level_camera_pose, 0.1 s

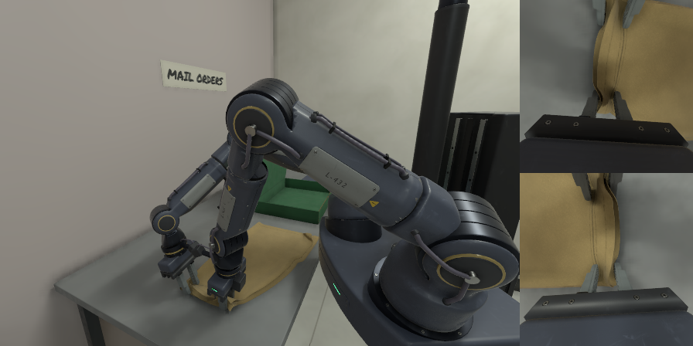R -215 504 595, 22 97 2, -44 12 -89, 29. L -101 504 536, -11 97 21, 44 -14 89, 27. Base. Camera 520, -1 27 96, 100 2 0
R446626399522597502456512411029 L475626384489597521544486589027 B500500500

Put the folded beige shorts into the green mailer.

R446627399522597502456512411027 L475626385490597521544486589031
